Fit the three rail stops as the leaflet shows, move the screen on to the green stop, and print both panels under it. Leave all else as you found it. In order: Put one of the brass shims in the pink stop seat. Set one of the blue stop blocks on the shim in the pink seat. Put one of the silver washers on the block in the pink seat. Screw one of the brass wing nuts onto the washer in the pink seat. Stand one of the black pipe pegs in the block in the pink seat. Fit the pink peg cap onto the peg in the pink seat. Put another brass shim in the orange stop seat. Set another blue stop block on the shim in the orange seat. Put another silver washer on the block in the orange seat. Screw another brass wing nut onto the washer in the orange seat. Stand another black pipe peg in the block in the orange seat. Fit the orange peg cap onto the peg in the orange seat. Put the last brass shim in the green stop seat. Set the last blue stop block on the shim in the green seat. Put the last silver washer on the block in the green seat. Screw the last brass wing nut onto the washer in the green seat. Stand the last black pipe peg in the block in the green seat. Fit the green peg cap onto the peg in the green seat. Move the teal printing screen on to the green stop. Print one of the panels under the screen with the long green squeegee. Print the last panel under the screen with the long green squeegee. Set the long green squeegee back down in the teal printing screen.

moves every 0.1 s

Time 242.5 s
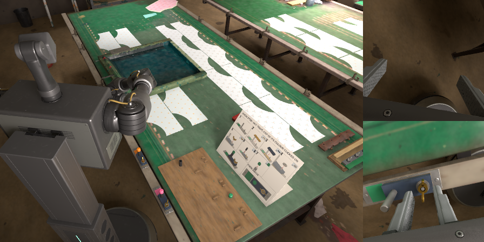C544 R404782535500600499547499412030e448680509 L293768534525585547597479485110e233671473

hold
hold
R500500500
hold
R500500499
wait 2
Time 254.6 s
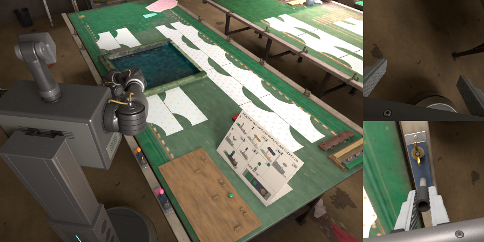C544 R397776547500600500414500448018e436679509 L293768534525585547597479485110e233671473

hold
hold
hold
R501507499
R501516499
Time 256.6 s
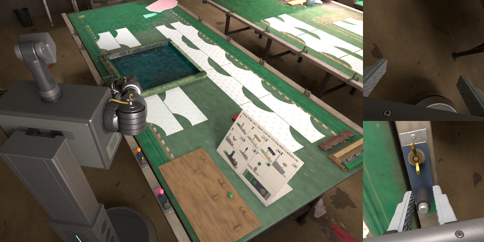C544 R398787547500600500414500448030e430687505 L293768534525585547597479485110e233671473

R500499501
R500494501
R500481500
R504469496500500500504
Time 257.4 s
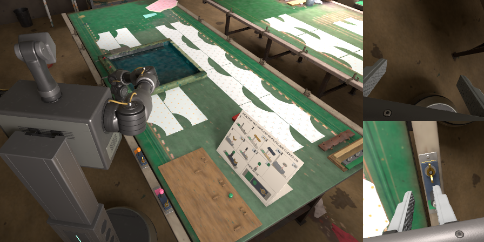C544 R409771538500600500414500448030e453677510 L293768534525585547597479485110e233671473

R554500457e569500491
R554501457e565501486
R554501456e562500482
R553501456
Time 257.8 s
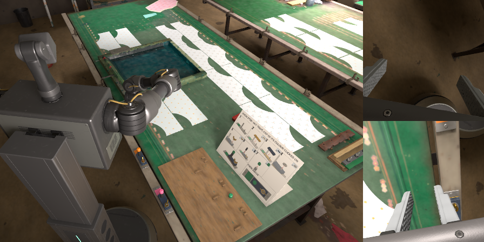C544 R430771520500600500414500448034e480677505 L293768534525585547597479485110e233671473

R553501456
R552501457
R553501457
R552500458e551496463
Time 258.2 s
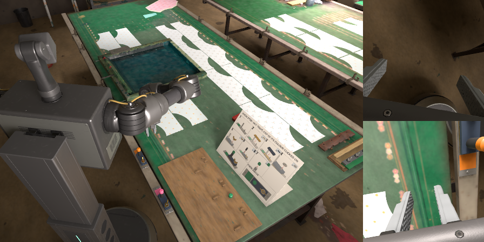C544 R452771503500600500414500448034e503677492 L293768534525585547597479485110e233671473

R552500458e550494459
R552500458e548495453
R552500457e547494447
R552500458e545492441
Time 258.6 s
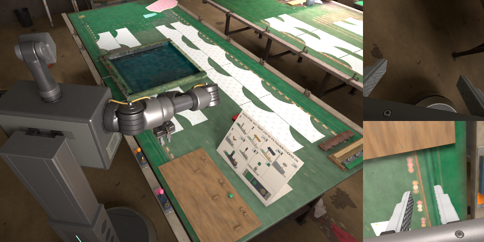C544 R473771485500600500414500448034e523675473 L293768534525585547597479485110e233671473

R552500458e540491436
R552500458e536488432
R552500458
R551500458
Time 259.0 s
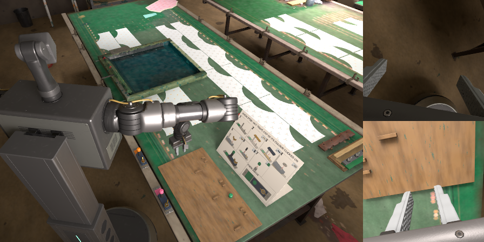C544 R494771468500600500414500448034e538670445 L293768534525585547597479485110e233671473

R552500458
R553500458
R552500459
R551500459
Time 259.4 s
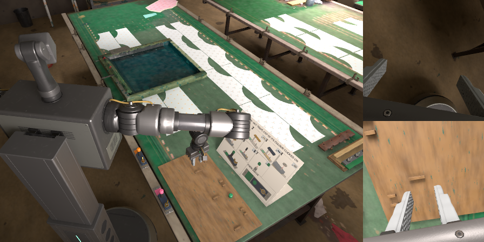C544 R515771450500600500414499448034e543663415 L293768534525585547597479485110e233671473

R552500459
R552500458
R552500458e492485455
R551500459e492490463
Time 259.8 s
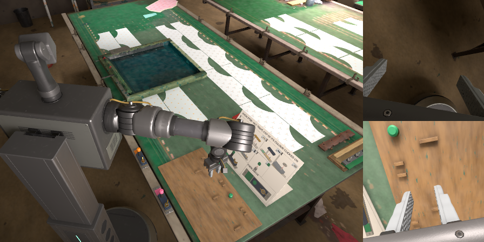C544 R537771433500600499414499448034e540656394 L293768534525585547597479485110e233671473

R553500459
R547506462
R536522470
R524532481
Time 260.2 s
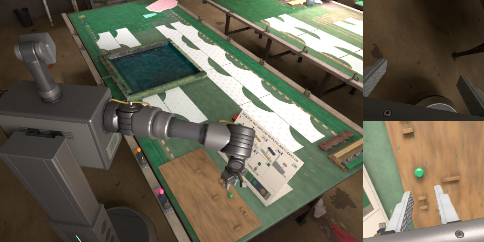C544 R554777418499600500414499448034e538654388 L293768534525585547597479485110e233671473

R511529493e508510525
R503520499e505506521
R499510500e503503512
hold
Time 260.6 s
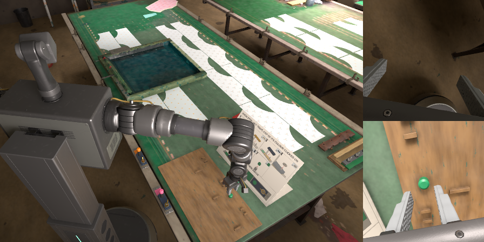C544 R555784417500600499414499448034e541657396 L293768535525585547597480485110e233671473

hold
hold
hold
hold
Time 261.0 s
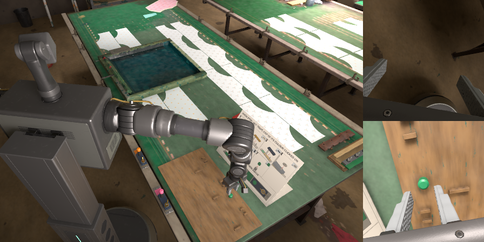C544 R555784417500600499414500448034e541657396 L293768534525585547597479485110e233671473

hold
R500500501
hold
hold
hold
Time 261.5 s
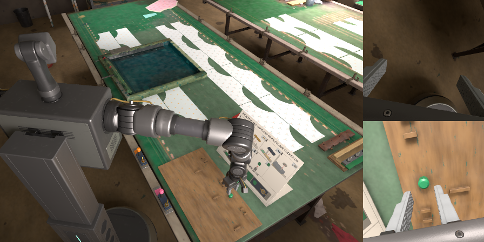C544 R555784418500600499414500448034e541657397 L293768534525585547597479485110e233671473

R500508500
R500517500
R500523500
R500524500
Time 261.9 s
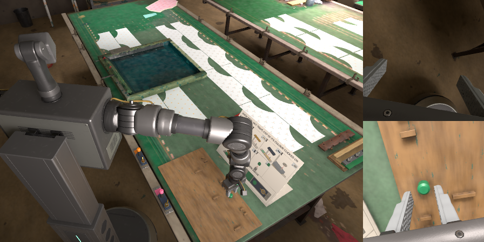C544 R555791418500600499414499448034e542661402 L293768534525585547597479485110e233671473

R500519500
R500513499
R499506499
R499502499501500500466
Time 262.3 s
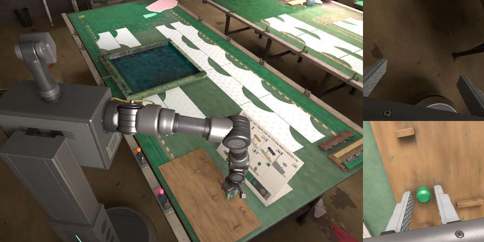C544 R555796418500600500414500448034e542665408 L293768534525585547597479485110e233671473

R500500500
hold
hold
R500499500
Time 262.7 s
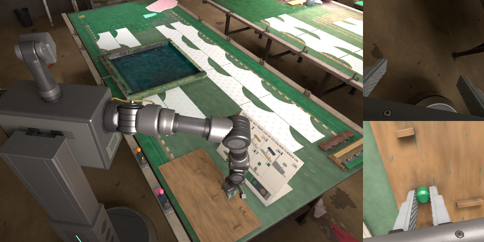C544 R555796418500600500414500448020e542665408 L293768534525585547597479485110e233671473

R500492500
R500481500
R499463501e497473471 Le500500501
R495451504
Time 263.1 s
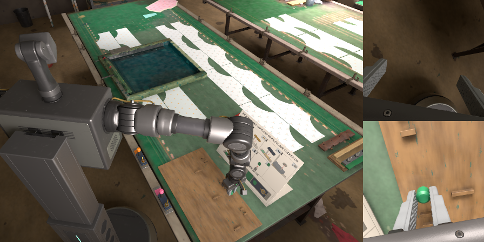C544 R555786418500600500414500448020e541659401 L293768534525585547597480485110e233671473

R481454514
R465466528
R454482538
R449494543499499500500
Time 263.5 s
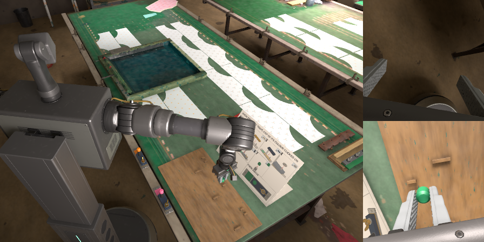C544 R541773430500600500414500448020e540652394 L293768534525585547597479485110e233671473

R447500544
R448501542
R447500542
R446500542
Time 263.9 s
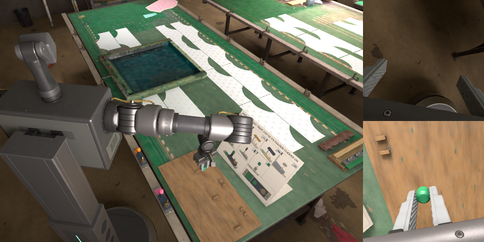C544 R519774447500600500415500448020e542660407 L293768534525585547597480485110e233671473

R448500542
R448501542e496528558
R448501542500499500500e491527564
R448500543e485525569
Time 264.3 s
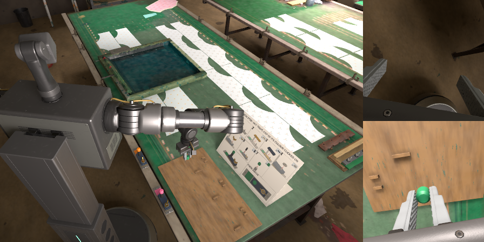C544 R498774465500600500415500447020e541672430 L293768534525585547597480485110e233671473

R447500542
R448500541
R448500541
R448500541500499501500e462509566
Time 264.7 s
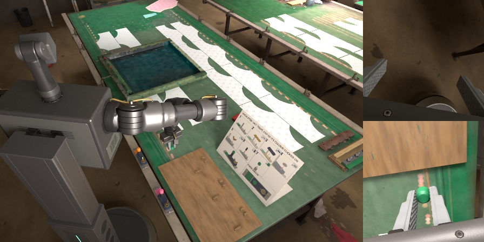C544 R477774482500600500415500447020e530681458 L293768534525585547597480485110e233671473

R447500542e457502565
R448499542e453496562
R447499542500500500500e449494558
R448500541e448497549
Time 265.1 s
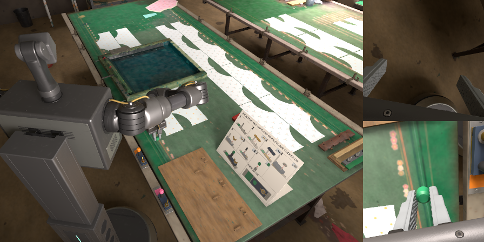C544 R455774500500600500416500446020e512680484 L293768534525585547597480485110e233671473

R448500542e447500541
R447500542e446500536
R449499541500499500500e443492534
R448499541e441492530
